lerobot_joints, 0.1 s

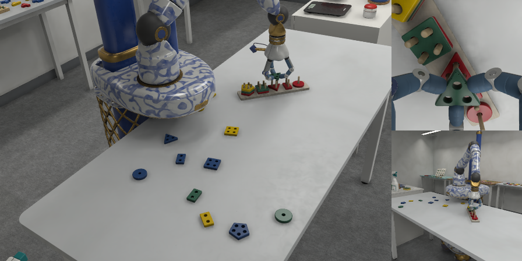R joints -83 45 -18 105 23 33 -38, 222 429 56, 0 0 -100, 2 100 0, 27, tips 0 -21 131, 20 10 131, -19 10 131. Torso joints 538. Base. Camera 1133 -716 833, -64 51 -57, 66 75 -7
{"j1.pos": -83.2, "j2.pos": 45.5, "j3.pos": -17.8, "j4.pos": 104.8, "j5.pos": 22.9, "j6.pos": 33.4, "j7.pos": -37.6, "grip.pos": 19, "thumb_x.pos": 0.0, "thumb_y.pos": -21.0, "thumb_z.pos": 131.0, "index_x.pos": 19.5, "index_y.pos": 10.0, "index_z.pos": 130.9, "middle_x.pos": -18.7, "middle_y.pos": 10.3, "middle_z.pos": 130.8, "t1.pos": 537.5, "forward.pos": 0.0, "left.pos": 0.0, "turn_left.pos": 0.0}

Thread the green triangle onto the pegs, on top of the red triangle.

{"j1.pos": -82.9, "j2.pos": 46.0, "j3.pos": -17.5, "j4.pos": 105.1, "j5.pos": 23.3, "j6.pos": 32.6, "j7.pos": -37.5, "grip.pos": 8, "thumb_x.pos": 0.0, "thumb_y.pos": -15.9, "thumb_z.pos": 128.2, "index_x.pos": 12.2, "index_y.pos": 5.5, "index_z.pos": 126.9, "middle_x.pos": -10.5, "middle_y.pos": 6.1, "middle_z.pos": 126.0, "t1.pos": 537.5, "forward.pos": -0.1, "left.pos": 0.0, "turn_left.pos": 0.0}
